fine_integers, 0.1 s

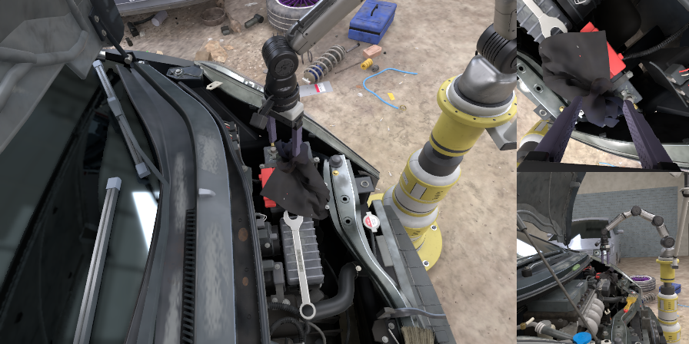R 492 77 884, 1 0 -100, 71 -71 0, 60. Camera 528 547 1458, 5 -57 -82, -99 8 -11
49169,7657,88390,29012,11974,91,5955

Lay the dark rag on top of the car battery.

48608,7297,92990,29020,11993,36,5955
